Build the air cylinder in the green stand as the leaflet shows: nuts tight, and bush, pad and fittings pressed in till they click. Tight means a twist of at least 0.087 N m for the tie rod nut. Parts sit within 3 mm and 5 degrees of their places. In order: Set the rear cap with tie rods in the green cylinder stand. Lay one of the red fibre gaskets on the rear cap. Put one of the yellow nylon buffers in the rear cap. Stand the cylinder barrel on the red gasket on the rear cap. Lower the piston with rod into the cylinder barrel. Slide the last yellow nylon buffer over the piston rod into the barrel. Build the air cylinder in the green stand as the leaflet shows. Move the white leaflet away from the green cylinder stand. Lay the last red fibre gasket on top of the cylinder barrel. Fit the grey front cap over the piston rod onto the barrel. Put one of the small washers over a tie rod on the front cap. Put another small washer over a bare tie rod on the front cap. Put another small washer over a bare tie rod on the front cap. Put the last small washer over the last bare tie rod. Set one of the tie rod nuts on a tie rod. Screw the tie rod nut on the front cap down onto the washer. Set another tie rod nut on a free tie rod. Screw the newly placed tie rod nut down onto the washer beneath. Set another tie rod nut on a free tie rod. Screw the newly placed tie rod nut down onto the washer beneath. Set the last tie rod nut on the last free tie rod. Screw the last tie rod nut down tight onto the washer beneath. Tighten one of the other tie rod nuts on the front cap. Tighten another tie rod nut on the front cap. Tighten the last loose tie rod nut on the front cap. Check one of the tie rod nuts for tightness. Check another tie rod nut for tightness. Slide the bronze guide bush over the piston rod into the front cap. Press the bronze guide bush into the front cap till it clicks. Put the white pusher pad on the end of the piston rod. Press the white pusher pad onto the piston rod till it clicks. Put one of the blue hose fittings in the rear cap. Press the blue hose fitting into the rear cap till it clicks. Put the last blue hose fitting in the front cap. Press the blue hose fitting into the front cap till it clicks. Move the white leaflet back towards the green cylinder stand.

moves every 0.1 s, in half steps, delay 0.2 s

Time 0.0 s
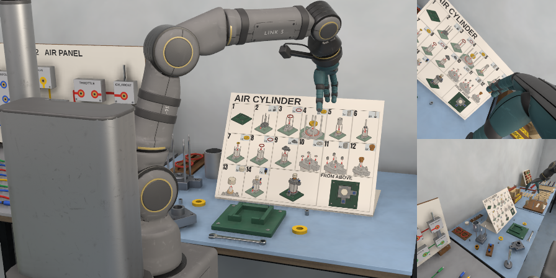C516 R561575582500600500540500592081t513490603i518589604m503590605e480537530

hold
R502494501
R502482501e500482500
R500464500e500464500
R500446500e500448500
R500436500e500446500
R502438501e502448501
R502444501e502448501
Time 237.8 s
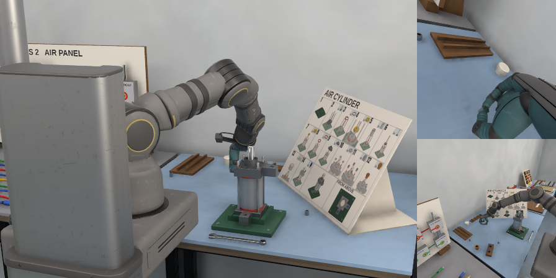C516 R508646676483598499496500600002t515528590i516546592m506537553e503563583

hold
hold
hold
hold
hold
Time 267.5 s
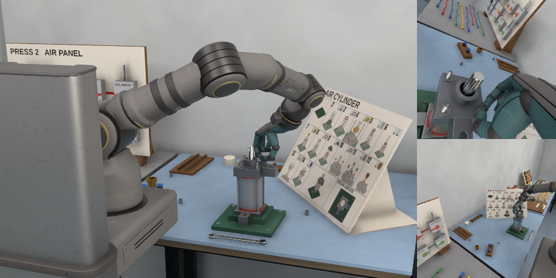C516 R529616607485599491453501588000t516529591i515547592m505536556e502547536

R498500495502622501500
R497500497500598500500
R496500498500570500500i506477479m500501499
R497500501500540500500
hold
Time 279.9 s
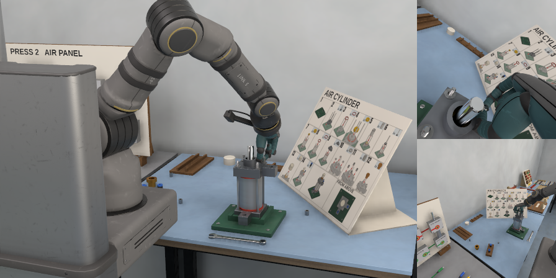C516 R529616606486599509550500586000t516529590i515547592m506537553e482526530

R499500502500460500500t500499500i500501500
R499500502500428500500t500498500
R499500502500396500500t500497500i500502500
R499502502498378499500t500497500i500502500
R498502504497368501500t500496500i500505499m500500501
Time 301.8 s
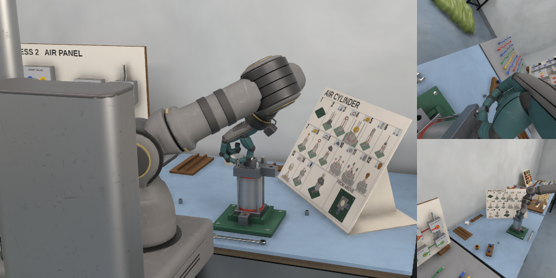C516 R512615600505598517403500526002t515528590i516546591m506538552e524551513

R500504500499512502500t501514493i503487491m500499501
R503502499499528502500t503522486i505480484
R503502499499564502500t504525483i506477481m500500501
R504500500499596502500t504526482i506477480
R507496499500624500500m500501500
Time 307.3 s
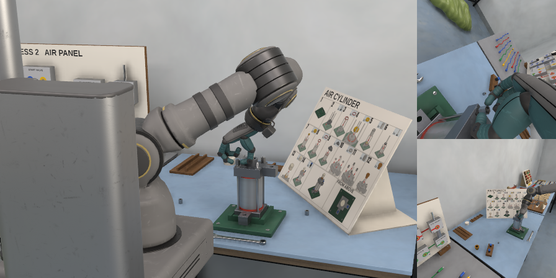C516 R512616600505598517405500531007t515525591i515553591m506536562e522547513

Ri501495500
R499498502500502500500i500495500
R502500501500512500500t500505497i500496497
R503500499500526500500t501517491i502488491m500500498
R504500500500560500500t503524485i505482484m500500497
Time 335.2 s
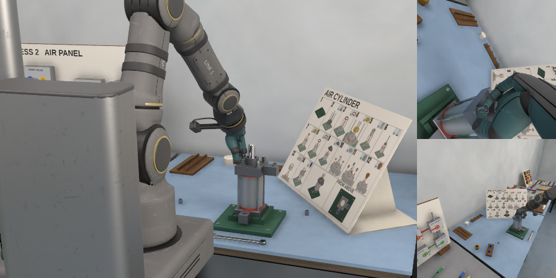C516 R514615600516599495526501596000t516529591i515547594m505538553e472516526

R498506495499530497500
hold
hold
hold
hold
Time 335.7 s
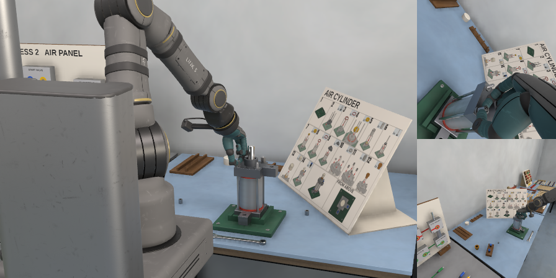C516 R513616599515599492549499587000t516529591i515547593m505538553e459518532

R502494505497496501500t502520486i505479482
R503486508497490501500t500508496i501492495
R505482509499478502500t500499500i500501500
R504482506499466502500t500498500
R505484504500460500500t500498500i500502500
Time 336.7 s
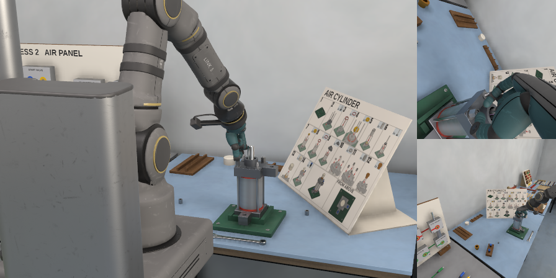C516 R514613600517598496518501598008t516524591i515552593m505538554e473515525

R500512496501422503500m500500505
R499516493502398501500
R497518492500376500500t500501500
R496514494500366500500
R497508497500374500500m500500501
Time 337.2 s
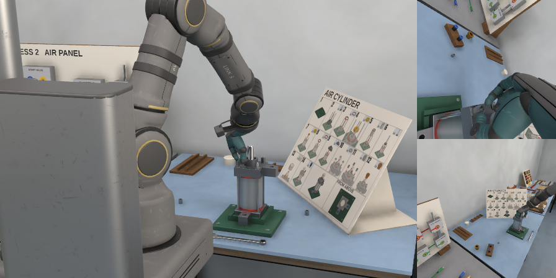C516 R514615600516598507460500592008t515524591i515554592m505537561e484517524

R498502499499394502500
R497500501499424502500
R497498501497458501500
hold
hold
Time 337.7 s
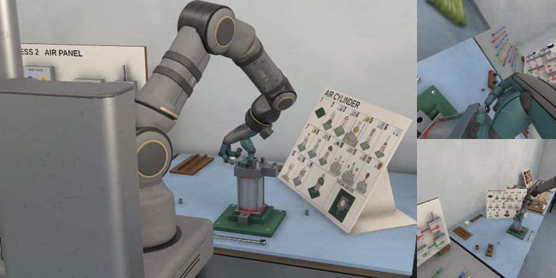C516 R513616600506598516406500534008t515525591i515554592m505537562e497527532

Rt499500500
hold
R500500500500500500500t500504500i501495500
R500500500502496501500t500504500
R500500500502494501500i501495500
R500500500500492500500t499498500i500495500
Ri500495500
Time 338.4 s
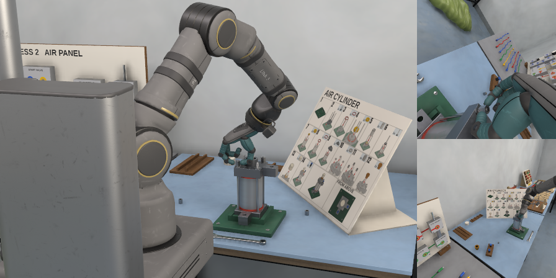C516 R512616600505599516405500530004t515527591i515551592m505537562e498528533

Rt500502498i501496498
R502500501500506500500t501514493i503488491m500500498
R503500499500516500500t503523486i505481484m500500497
R503500499500540500500t503524484i505479481
R503500497500574500500t503524484i506477480m500500497
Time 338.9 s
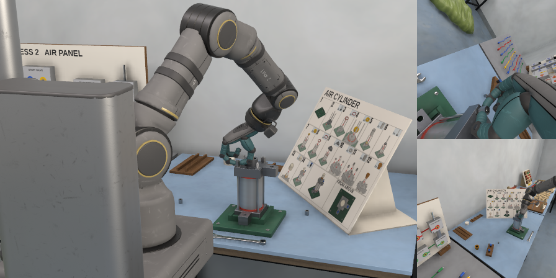C516 R512616600505599516404500528002t515527590i516547592m505537562e498528534

R503500497500608500500i506476479m500500497
R503500497500628500500t502524483
R503498499500634500500m500500497
R504492502498632499500
R505490504498622499500
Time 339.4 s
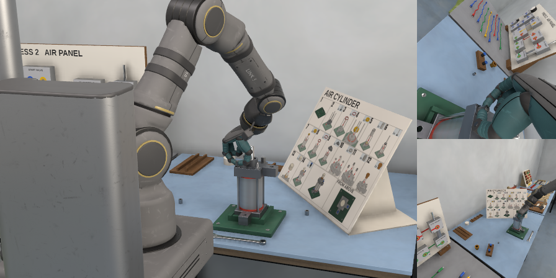C516 R513616600511599513426500568000t516529590i515547592m506537558e491521527

R504488506500594500500i506476477m500500498
R502488505500566500500
R501490503500546500500
R499492502501540498500t502524481m500501498
R497492501501540498500
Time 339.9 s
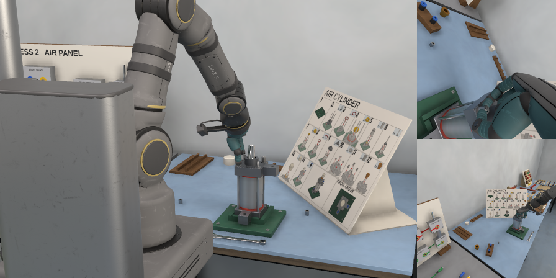C516 R514615600517599498508501600000t516529591i516547593m506537554e478516524

R498494499501540498500
R497500497500542500500
R499506493501540498500
R498504495501528498500
hold
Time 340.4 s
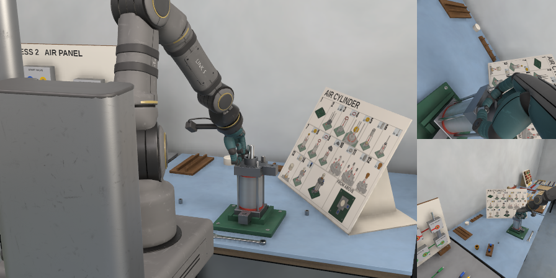C516 R514615600515599493538501593000t516529591i515547593m506538552e466516530

hold
hold
R501500503t503524483i506477479
R502492505499498502500t501512493i503487491
R503484508499492502500t500499500i500499500
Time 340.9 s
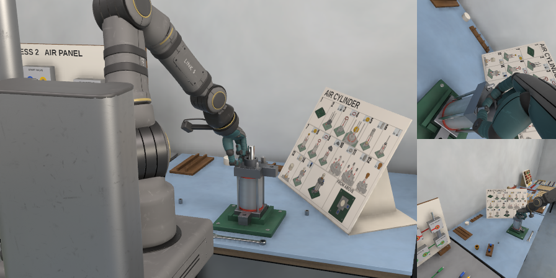C516 R514616599516598492549499587000t516529591i516547593m506538552e459518533

R503482508499480502500i500501500
R504484506497466501500t500498500i500502500
R505488504500458500500t500499499i500503499
R507490505500454500500t500498499i500504500
R506494502500448500500t499497498i499506499m500499504e560496471
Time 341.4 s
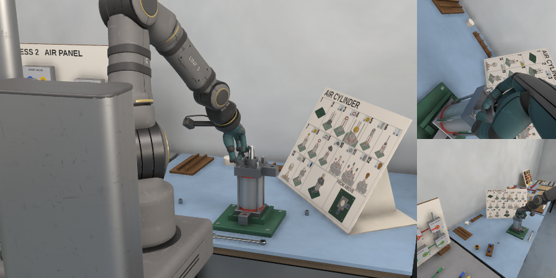C516 R513614600515599493542500591003t515527592i515547593m506538552e464516530

R503500499500438500500m500499505
R499508497502432501500t499500500
R500510496502426501500t500502500i500501499m500500505
R498514495502408501500m500500505
R496516494500386500500
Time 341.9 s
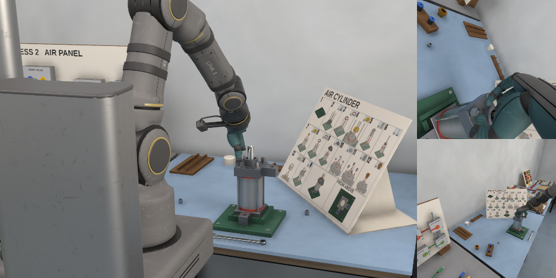C516 R514613600517598499500501600010t515523590i514554592m506537557e477516524

R496514494500370500500t500501500m500500503
R497508497500366500500
R498504499499382502500
R497500501499406502500i500499500
R497500501499442502500
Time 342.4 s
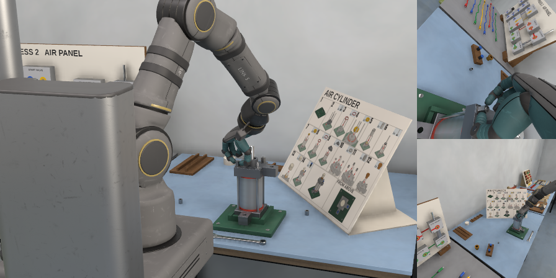C516 R513616600514598511434500575008t515525590i515554591m506537562e489522530

R498498499
hold
hold
hold
R499500502500498500500t499501500i500498500
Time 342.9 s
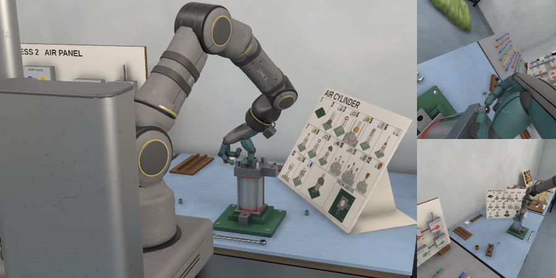C516 R513616600505598517405500530007t515525590i515553591m506537562e495528535

R499500502500496500500t500504500i501495500
R499500502500494500500
R500500500500494500500i501495500
Rt499498500i500495500
R500500500500500500500t500499500i500499500
R502500501500510500500t501510494i502491494m500500499
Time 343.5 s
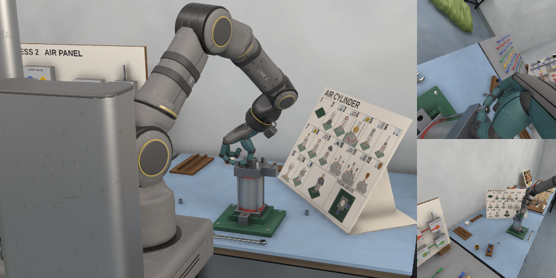C516 R512616600505598517404500528003t515527591i516549592m506537562e495528536

R503500499500526500500t502521487i504484487m500500497
R503500499500562500500t503526482i505479481
R503500497500596500500t502521487i503481485m500500497
R503500497500622500500t502519490i504483488m500500497
R503498497498634499500
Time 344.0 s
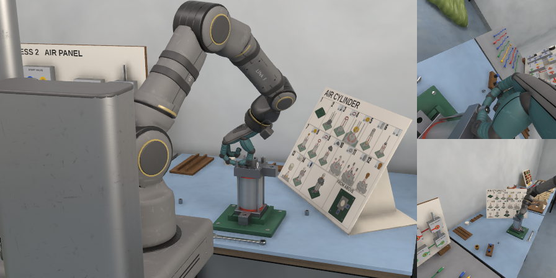C516 R512616600507598516409500540002t516528590i516547591m506537560e494526534

R502494501498640499500t502520487i505481485m500500497
R502490505498636499500t502522485i506479482
R502488505500608500500t502524482i506477479m500500497
R502488505502576501500
R500490504502552501500t503525481i507475478m500500498
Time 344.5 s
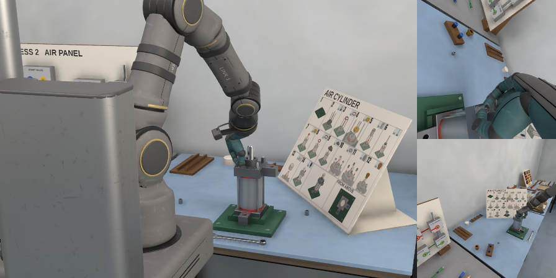C516 R514616599517598502481501598000t516529590i515547592m506537556e481517525

R499490502500544500500m500501498
R499492502501542498500
R498496499501542498500
R497504497501544498500i507475475
R498506495501538498500
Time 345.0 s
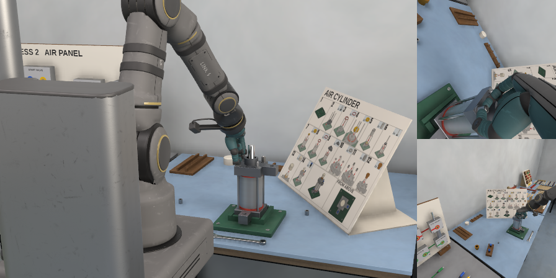C516 R514615600516599494527501596000t516530591i515547593m506538553e471516527

R498504499501524498500
hold
hold
hold
R502492505497498501500t501516490i503484488
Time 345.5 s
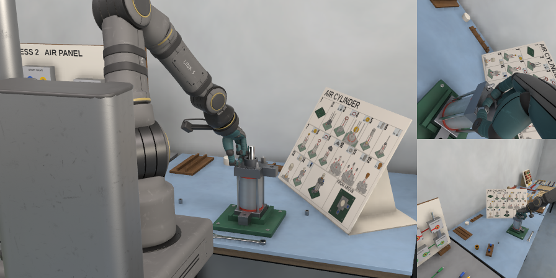C516 R513616599515598492549499587000t516530591i515547593m506538553e459518533

R503484508497492501500t500502499i500498499
R502482510497478501500t500499500i500501500
R503484508499464502500t500498500i500502500
R505490504499454502500t500498499i500502499
R507492503500450500500t500498499i499503500e572492464
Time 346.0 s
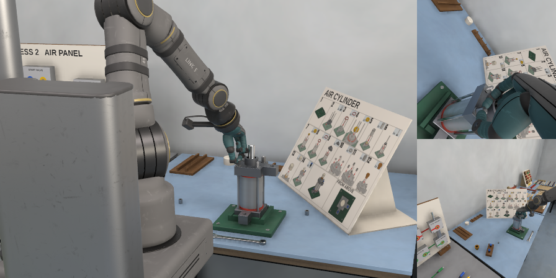C516 R514614600516598492545500590002t516528592i515548594m506538553e460517532

R504496502500440500500t499496499i499506499m500499503e559498473
R500502500502432501500t499497498m500499506
R499508497502426501500t499499499i500503499m500499507
R500512496502416501500t499502499m500499506
R499516493502394501500m499500504
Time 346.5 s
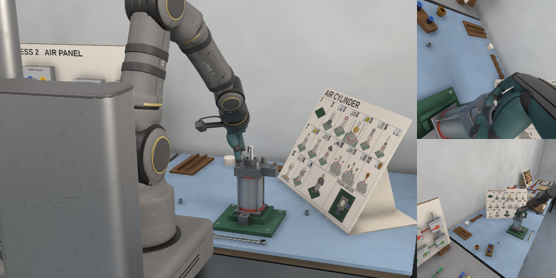C516 R514614600517599499501501600010t515522590i515554592m506537557e475515525

R499516493502376501500t500502500
R498510495500366500500
R496504498500374500500m500500501
R496500500499394502500
R497500501499424502500
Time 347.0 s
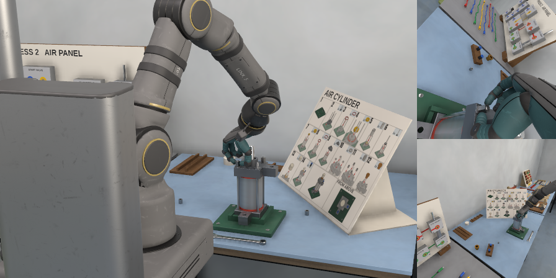C516 R513616600512598513427500568008t515525590i515554592m505537561e486521531

R499500502499458502500
hold
hold
hold
R498500499500498500500t499504500i500494499
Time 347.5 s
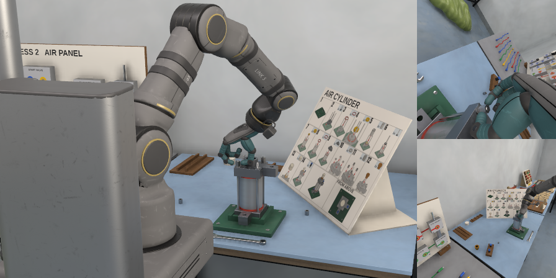C516 R513616600505598517405500531008t515525590i515554592m505536562e493528537

R498498499500496500500
R498498499500492500500
Rt500498500i501495500
hold
R502500501500502500500i501495500
R503500499500510500500t500510495i501492495m500500499
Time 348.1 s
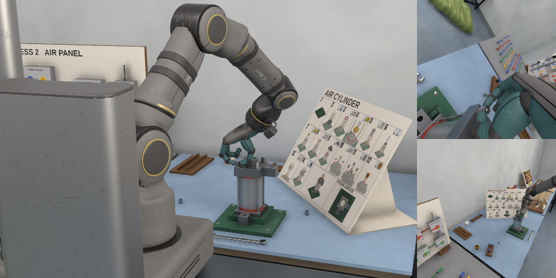C516 R512616600504599517404499528003t515527591i515548592m505536562e493528538

R503500497500526500500t502520489i504485487m500500497
R503500497498560499500t503526483i505479480
R503500497498596499500t503523486i505480482m500500497e453456462
R503500497498624499500t503524484i506477480m500500497
R503498497500636500500t503525483i506476479
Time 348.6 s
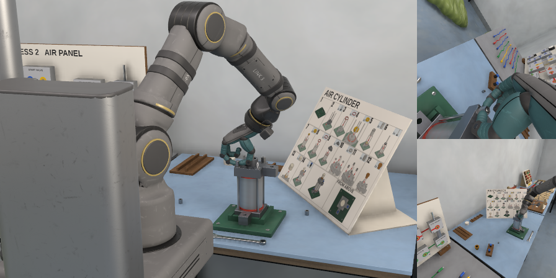C516 R512616600506599516408499540002t515527590i515547592m505536560e492526536

R504496500500640500500m500500497
R506492502500636500500i506476478
R503490503500610500500
R501490503500580500500m500500498
R501492503500556500500
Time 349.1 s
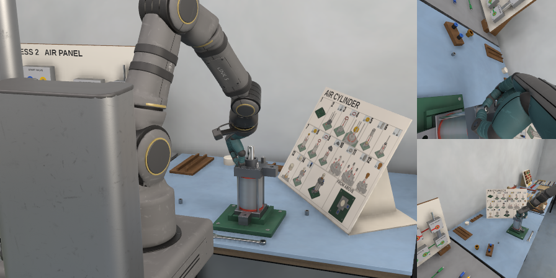C516 R513616600517599503481500598000t517529590i515546593m505536556e479517526

R499492502500546500500
R499492502500544500500i507476476m500501499
R498498499500544500500
R498504495501546498500
R498504495501536498500
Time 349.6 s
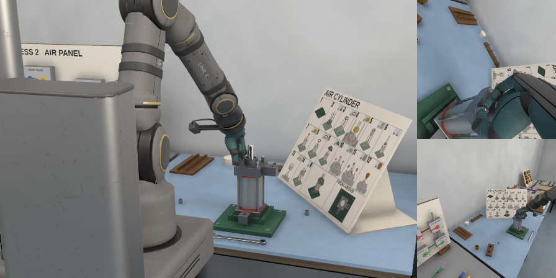C516 R514616600516599494528501596000t517529591i515546593m505537554e470516528

hold
R500502500500508500500
hold
hold
hold
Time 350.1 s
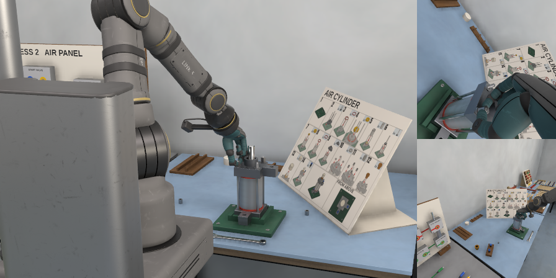C516 R513616599515598492548500588000t516529591i515546593m505537553e458518533

R500492504499498502500t501515491i504484488
R501484507499492502500t500501499i500498499
R503482508499478502500t500499500i500501500
R505484504500464500500t500498500i500502500
R506490502500454500500t500498500i500503500e576486461
R506494501500448500500t500498499i500503500e568492468
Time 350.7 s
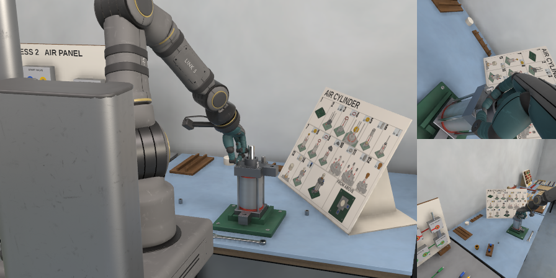C516 R513614600515599492544500590002t516528591i515547594m505537553e460517532

R502500501500436500500t499495499i499507499m500499503
R499506497502424501500t499497499i499505499m500500505
R498512495502412501500t499500500m500500505
R498514495502394501500i500501499m500500505
R499514493500378500500i500500499m500500504
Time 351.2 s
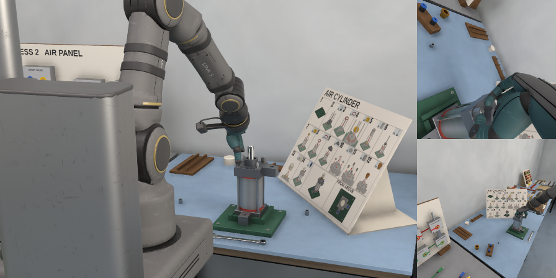C516 R514614600517599500498501600010t515522590i514554593m505537557e474516526

R500510496500366500500t500502500m500500503
R499506497500368500500
R498502499499386502500m500500501
R497500501499410502500m500500501
R497498501499446502500
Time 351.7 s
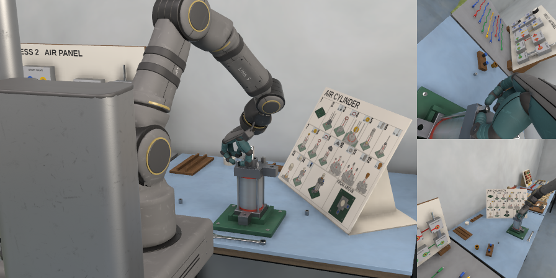C516 R513616600511598514419500559008t515525591i515554592m505537561e485522534

hold
hold
hold
R500500500500500500500
hold
Rt499502499i500497500
